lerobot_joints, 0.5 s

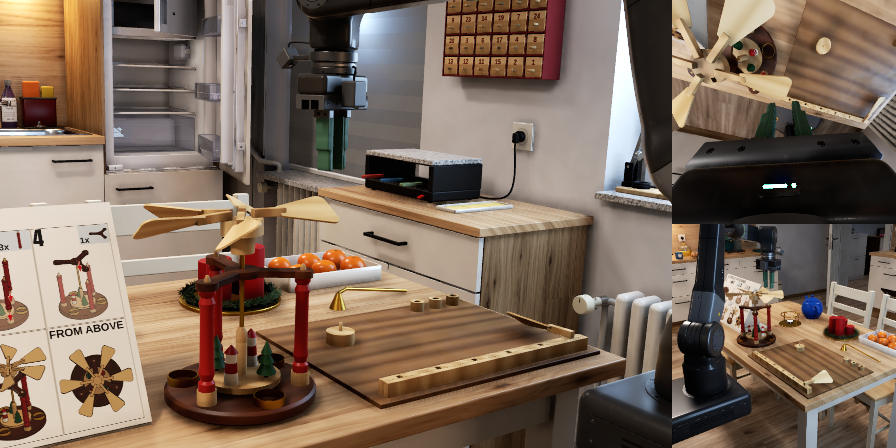R joints -39 30 68 1 82 17, 504 281 325, -2 0 -100, 37 -93 -1, 22. Torso joints 425. Base. Camera -440 918 449, 81 -56 -18, -56 -83 3
{"j1.pos": -39.1, "j2.pos": 30.3, "j3.pos": 68.1, "j4.pos": 0.8, "j5.pos": 82.3, "j6.pos": 17.1, "grip.pos": 20, "t1.pos": 425.3, "forward.pos": 0.0, "left.pos": 0.0, "turn_left.pos": 0.0}

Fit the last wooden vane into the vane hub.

{"j1.pos": -28.9, "j2.pos": 22.9, "j3.pos": 85.1, "j4.pos": 0.9, "j5.pos": 73.5, "j6.pos": 12.4, "grip.pos": 23, "t1.pos": 425.3, "forward.pos": -0.1, "left.pos": 0.1, "turn_left.pos": 0.0}
